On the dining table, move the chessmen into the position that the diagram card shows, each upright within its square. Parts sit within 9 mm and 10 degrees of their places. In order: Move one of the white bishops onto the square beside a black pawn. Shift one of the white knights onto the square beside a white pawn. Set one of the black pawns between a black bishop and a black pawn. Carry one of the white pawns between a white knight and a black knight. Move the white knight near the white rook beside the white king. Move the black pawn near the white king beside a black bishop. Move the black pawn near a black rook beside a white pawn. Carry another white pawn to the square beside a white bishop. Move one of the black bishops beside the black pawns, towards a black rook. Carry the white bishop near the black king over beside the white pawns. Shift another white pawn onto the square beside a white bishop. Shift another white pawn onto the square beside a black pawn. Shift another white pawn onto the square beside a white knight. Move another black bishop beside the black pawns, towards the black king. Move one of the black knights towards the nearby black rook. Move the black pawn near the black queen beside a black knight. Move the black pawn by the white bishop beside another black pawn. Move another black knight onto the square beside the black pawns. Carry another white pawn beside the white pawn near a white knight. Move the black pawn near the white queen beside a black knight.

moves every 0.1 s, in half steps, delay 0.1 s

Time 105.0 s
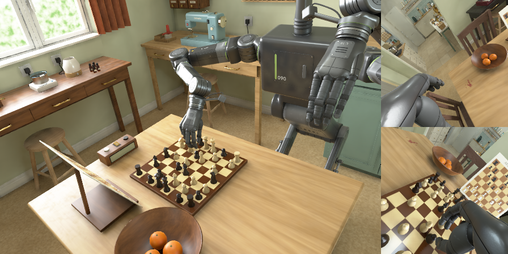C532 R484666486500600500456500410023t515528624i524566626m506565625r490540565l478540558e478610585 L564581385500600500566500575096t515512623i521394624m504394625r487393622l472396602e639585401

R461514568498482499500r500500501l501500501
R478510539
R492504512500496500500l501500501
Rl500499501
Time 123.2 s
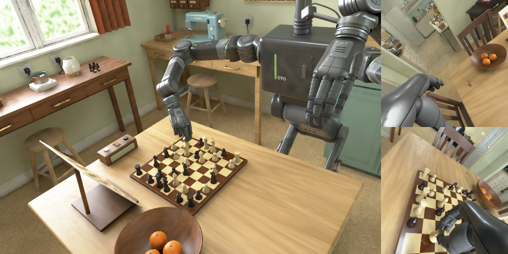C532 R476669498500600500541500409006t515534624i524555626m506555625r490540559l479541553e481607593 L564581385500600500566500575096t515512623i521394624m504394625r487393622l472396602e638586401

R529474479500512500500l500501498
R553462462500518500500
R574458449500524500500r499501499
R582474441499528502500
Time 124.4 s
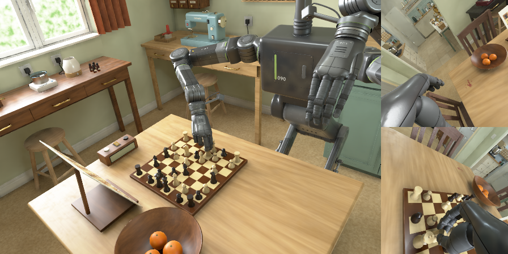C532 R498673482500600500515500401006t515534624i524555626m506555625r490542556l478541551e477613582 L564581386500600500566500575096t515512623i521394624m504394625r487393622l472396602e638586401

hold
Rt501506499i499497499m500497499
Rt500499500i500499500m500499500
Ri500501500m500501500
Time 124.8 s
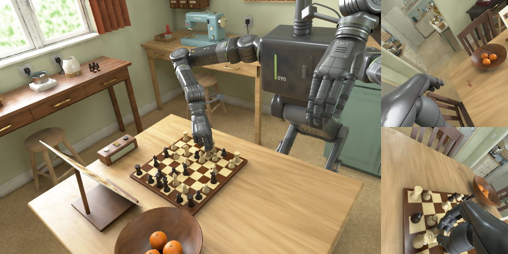C532 R498673482500600500515500401006t515534624i524555626m506555626r490542556l478541551e477613582 L564581385500600500566500575096t515512623i521394624m504394625r487393622l472396602e638586401

Rt500499500i500502500m500502500
R502496501t500499500i500503500m500503500
R502494501t500498500i500503500m500503500
R502488501t500493500i500509500m500508500r500500503l500499501
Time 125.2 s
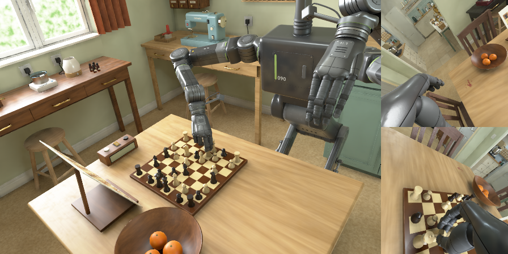C532 R498673482500600500515500401010t515532625i524557626m506558626r490542556l478541551e477613582 L564581385500600500566500575096t515512623i521394624m504394625r487393622l472396602e638586401

R501480502t500495500r500499504l500498505
R504460501500498500500t500498500r500497505
R512444501500496500500r500499505
R537442501500488500500r500500504
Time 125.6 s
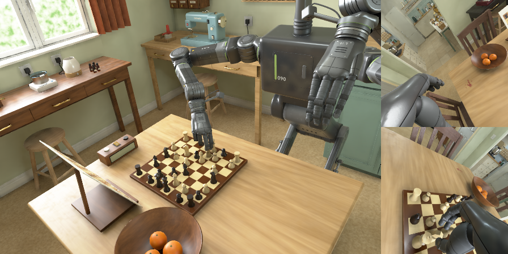C532 R498669482500600500515500401023t515527625i524565626m506565626r490541560l478540555e477611582 L564581385500600500566500575096t515512623i521394624m504394625r487393622l472396602e638586401

R561456499502482501500r500501503l501500502
R571494498502478501500r500500502
R567532499500480500500r500500502
R546556501500486500500l500500502
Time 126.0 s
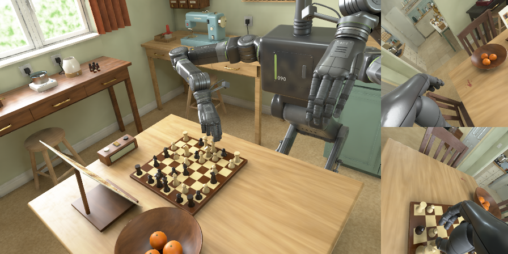C532 R510662482500600500527501404023t515528625i524566626m506566626r490541565l479539558e475612578 L564581385500600500566500575096t515512623i521394624m504394625r487393622l472396602e638586401

R523556501e500518487
R508536502500498500500
hold
hold
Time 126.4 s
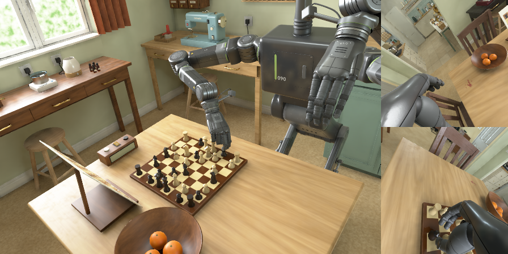C532 R514672482500600500532500405023t515528625i524566626m506566626r490541566l478539559e475614576 L564581385500600500566500575096t515512623i521394624m504394625r487393622l472396602e638586401

hold
R500516500t500506500i500493500m500494500
R500534500
R500532500t500506500i499493500m500494500
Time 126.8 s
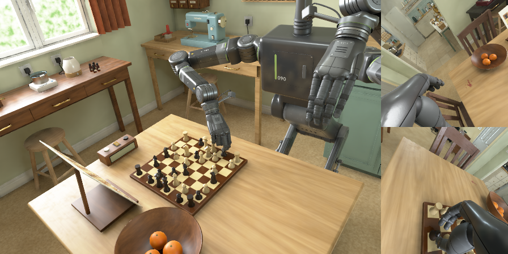C532 R514674482500600500532500405017t515530625i524562626m506563626r490541566l478539559e476615576 L564581385500600500566500575096t515512623i521394624m504394625r487393622l472396602e638586401

R502516501t500505499i499496499m500495499
Rt501504499m500498499
R501500502t501508497i499496498m500497498r500500498l501500499
R499492502t501512496i499494498m500495497r500500497l501500497
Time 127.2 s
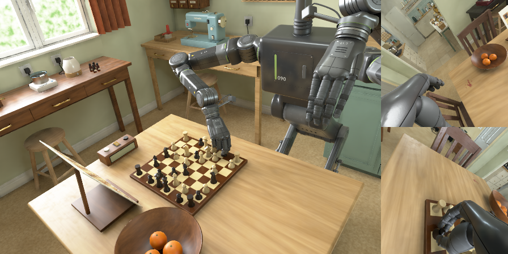C532 R514677482500600500532500405011t515533625i524559626m506559626r490541566l479539559e476617576 L564581385500600500566500575096t515512623i521394624m504394625r487393622l472396602e638586401

R499480502
R495456496r500500497l501500497
R492438491r500500497
R494452492l500500498
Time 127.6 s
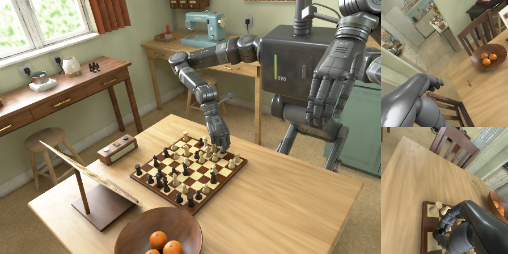C532 R513670481500600500532500405010t515534624i524558626m507559625r490540562l479539555e475614576 L564581385500600500566500575096t515512623i521394624m504394625r487393622l472396602e638586401

Rr500500497l500500498
R500496500
Rr500501497l500501498
hold
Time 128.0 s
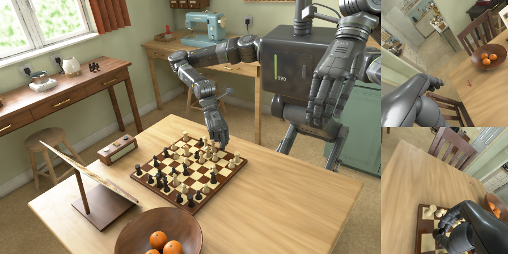C532 R512667481500600500532500405010t515534624i524558626m507559625r490540559l479540554e475613575 L564581385500600500566500575096t515512623i521394624m504394625r487393622l472396602e638586401

R495492494
R482480482498500499500r499501498l500501499
R463482464
R443502447
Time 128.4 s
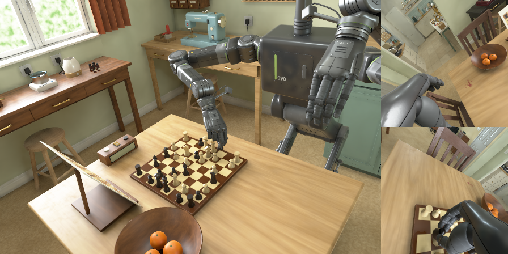C532 R509665477500600500532500405010t515534624i524558626m507559625r490542556l478541552e474613573 L564581385500600500566500575096t515512623i521394624m504394625r487393622l472396602e638586401

R433520436
R428526433e494510444
R430524433
R430524433
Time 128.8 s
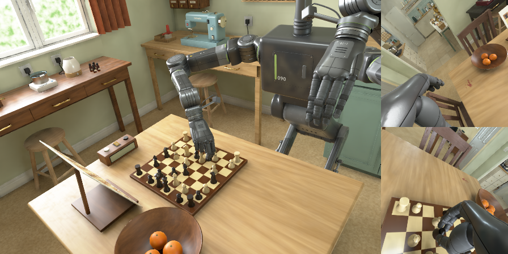C532 R494670463500600500532500405010t515534624i524558626m507559625r490542556l478541551e473615562 L564581385500600500566500575096t515512623i521394624m504394625r487393622l472396602e638585401

R442526443
R459530461
R477526481
R491520495
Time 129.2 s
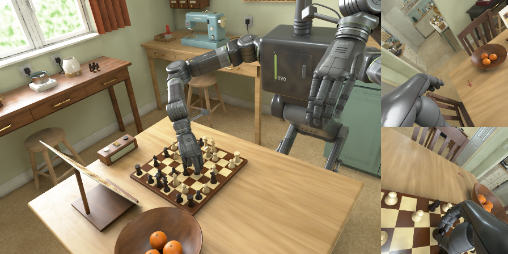C532 R486675454500600500532500405010t515534624i524558626m507559625r490542556l478541551e474618554 L564581385500600500566500575096t515512623i521394624m504394625r487393622l472396602e639586401

R500508500
hold
R502500501
hold
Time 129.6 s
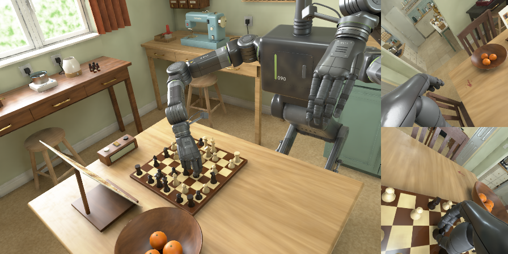C532 R485677454500600500532500405010t515534624i524558625m507559625r490542556l478541551e474619553 L564581385500600500566500575096t515512623i521394624m504394625r487393622l472396602e639585401

hold
R501498502t500508498i499496499m499496499r500501500
Rt500503500i500499500m500499500
Rt500499500i500501500m500501500r500499500
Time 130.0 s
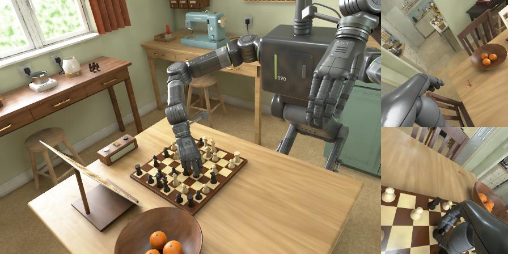C532 R485677454500600500532500405010t515533624i524558626m506559625r490542556l478541551e474619553 L564581385500600500566500575096t515512623i521394624m504394625r487393622l472396602e639586401

Rt500499500i500501500r500499500
R499498502t500498500i500502500m500502500
R499494502t500498500i500503500m500502500
R500486500t500496500i500506500m500505500r500500501l500499501
R501474498500500500500r500500502l500499504
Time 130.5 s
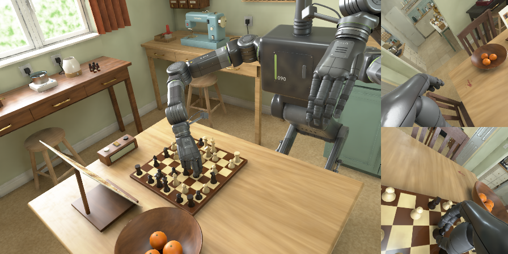C532 R485677454500600500532500405016t515531624i524562626m507562625r490541557l478541552e474619553 L564581385500600500566500575096t515512623i521394624m504394625r487393622l472396602e639586401

R497456489500502500500r500499506l500499503
R488444476500504500500r500499504l501498503
R473456444500510500500l501498503e499480446
R457482419500514500500r500500502l501499503e507490419
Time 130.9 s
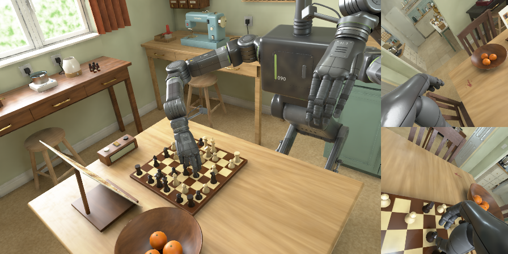C532 R484670451500600500531500405023t514528624i524566626m507566625r490540561l478540555e474617551 L564581385500600500566500575096t515512623i521394624m504394625r487393622l472396602e639585401

R450504400500516500500r500500502e518502399
R452516402500516500500r500500502e526508399
R459518415499516502500r500500502l500500502
R467514434499512502500r500500502
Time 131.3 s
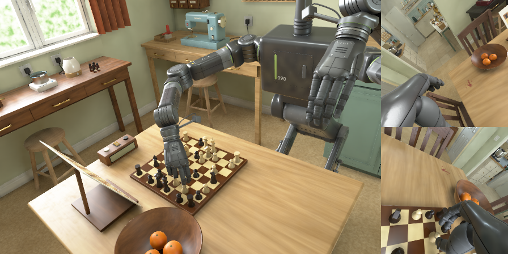C532 R473670431501600501519500402023t514528624i524566626m507566625r490540564l479539558e478616528 L564581385500600500566500575096t515512623i521394624m504394625r487393622l472396602e639586401

R481508465r500500502
R493502489
R498500501
hold
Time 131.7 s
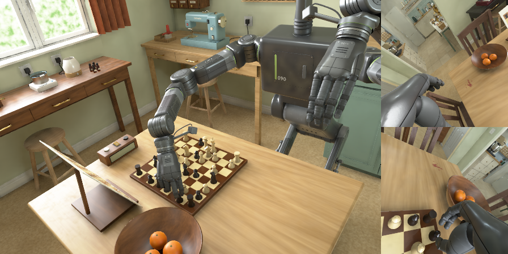C532 R470671424501600501516500401023t514528624i524566626m507566625r490540566l478538560e481617523 L564581385500600500566500575096t515512623i521394624m504394625r487393622l472396602e639585401

hold
R501518502t501505500i500493500m500495500
R501534502499502502500
R501532502t500505500i500493499m500495500
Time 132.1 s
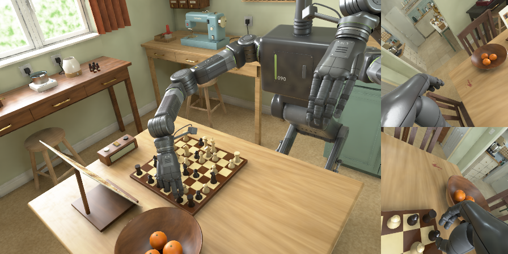C532 R470674424500600500515500401018t515530624i524563626m507563625r490540566l478538560e481619523 L564581385500600500566500575096t515512623i521394624m504394625r487393622l472396602e639585401

R499514502t500505500i500495499m500495500
Rt500502500m500495500
Rt500504499m500499499
R501492502t501508497i499496499m499498498r500500497l501501498
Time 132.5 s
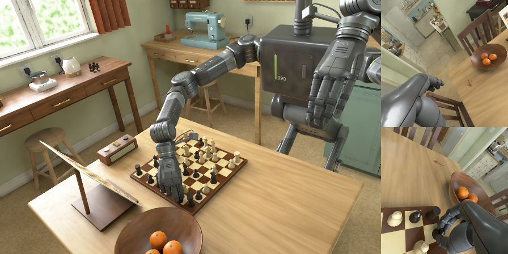C532 R470677424500600500515500401011t515532625i524558625m507559626r490540566l478538560e481620522 L564581385500600500566500575096t515512623i521394624m504394625r487393622l472396602e639585401

R503482503t501512496i498495498m499497497l501501497
R506460508498504499500m500496498r500500497
R511444514498506499500i498493498m500494498r500500497l501500497
R509454511500506500500r500500497
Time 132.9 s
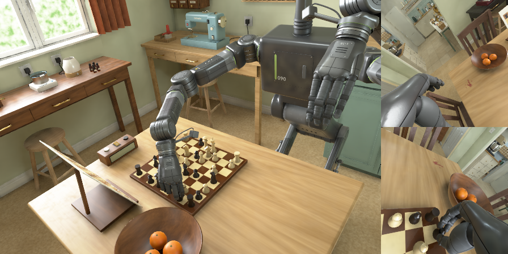C532 R470674424500600500514500401009t515535624i524558625m506559625r490540563l479539557e481619524 L564581385500600500566500575096t515512623i521394624m504394625r487393622l472396602e639585401

Rm500495498r500500497l500500498
Rt502511497r500500497l500500498
hold
Rr500501497l500501498
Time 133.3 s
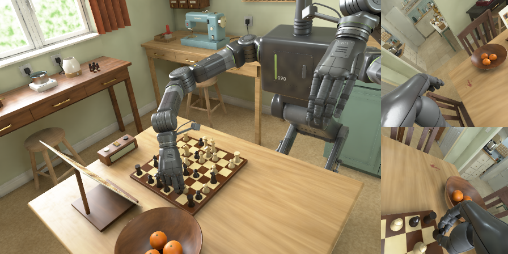C532 R471669425500600500511500401009t515534624i524557626m506559625r490540559l479539554e479616526 L564581385500600500566500575096t515512623i521394624m504394625r487393622l472396602e639585401

R509494511500504500500
R524488524500514500500e485484529
R538482541500524500500r500501499l500501499
R552480551498530499500
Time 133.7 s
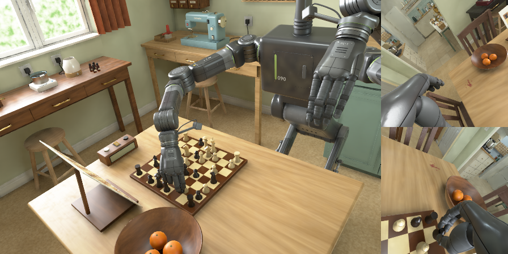C532 R474668428500600500505500400009t515534624i524558626m506559625r490541557l478540552e476613531 L564581385500600500566500575096t515512623i521394624m504394625r487393622l472396602e639586401

R555496554498532499500
R550524550501530498500r499501499l500501499
R539546539501524498500
R521552521501514498500
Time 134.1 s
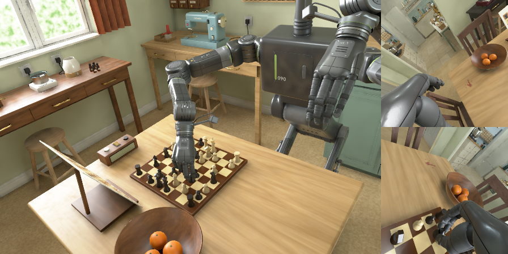C532 R484669438500600500484500401009t515534624i524558626m506559625r490542556l478542551e474615540 L564581385500600500566500575096t515512623i521394624m504394625r487393622l472396602e639586401

R508544507
R501528502
R502512501
hold
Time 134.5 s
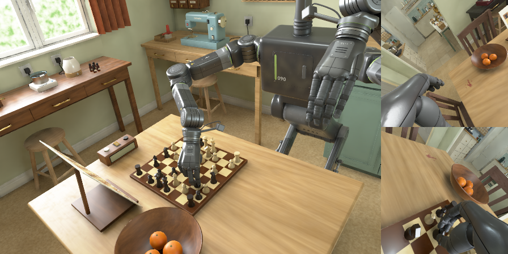C532 R486677440500600500480500402009t515534624i524557626m506559625r490542556l478542551e475618541 L564581385500600500566500575096t515512623i521394624m504394625r487393622l472396602e638586401

hold
hold
hold
R501500502t501506499i499497499m500498500
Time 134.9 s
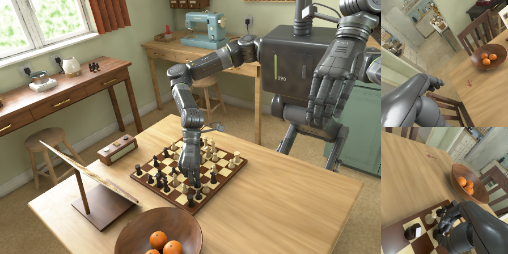C532 R486677440500600500480500402009t515534624i524557626m506559625r490542556l478542551e475618541 L564581385500600500566500575096t515512623i521394624m504394625r487393622l472396602e639586401

R501498502t500501500i500500501m500500501
Rt500499500i500501500m500501500
Rt500499499i500502499m500502499
Rt500498499i500502499m500503499
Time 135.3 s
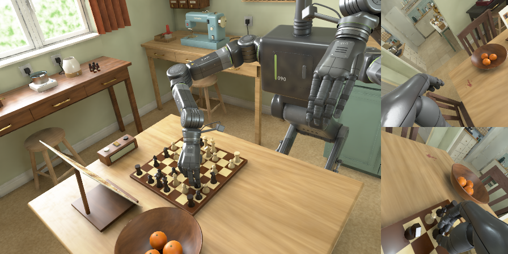C532 R486677440500600500480500402011t515533625i524559627m506559626r490542556l478542551e475618541 L564581385500600500566500575096t515512623i521394624m504394625r487393622l472396602e639586401

R501496502t500497500i500503500m500503500
R501490502t500495500i500507500m500505500r500500503l501498503
R499482502t500497500i500506500r500499503l500499503
R494470498m500502500r500498507l501498506e497480495
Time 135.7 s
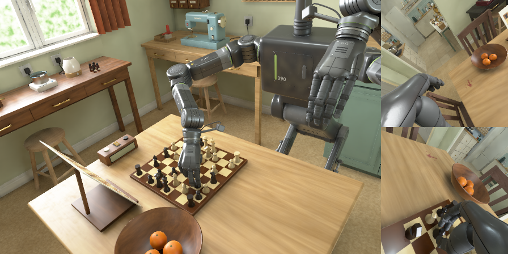C532 R486676440500600500480500402020t514529624i524564626m506564625r490542557l478541552e475617541 L564581385500600500566500575096t515512623i521394624m504394625r487393622l472396602e639586401

R487462496i500501500l500499504
R469468486r500500504l500500503
R451486481r500500502l500500502
R448498478r500500502
